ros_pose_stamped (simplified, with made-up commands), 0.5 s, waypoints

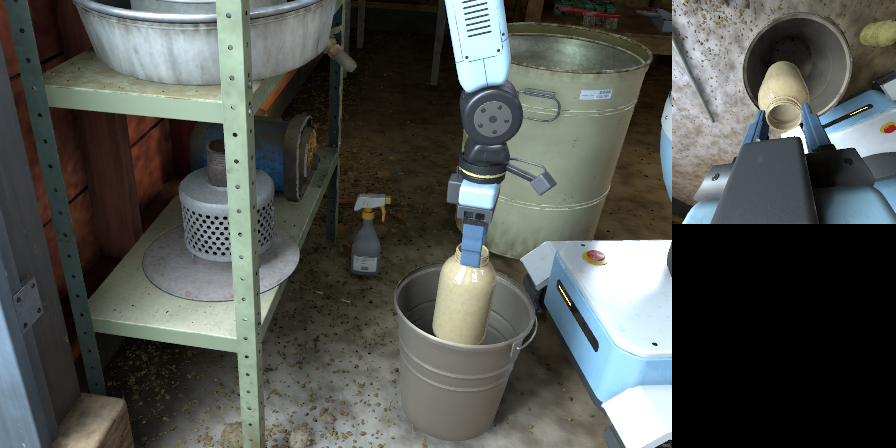R 573 92 360, -3 3 -100, -40 -92 -1, 48. Camera 859 929 901, -7 -86 -51, -100 7 3
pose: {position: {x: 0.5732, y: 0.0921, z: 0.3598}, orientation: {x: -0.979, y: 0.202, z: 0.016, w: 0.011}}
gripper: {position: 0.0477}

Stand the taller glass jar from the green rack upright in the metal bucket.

pose: {position: {x: 0.5733, y: 0.0920, z: 0.2259}, orientation: {x: -0.979, y: 0.202, z: 0.020, w: 0.011}}
gripper: {position: 0.0378}
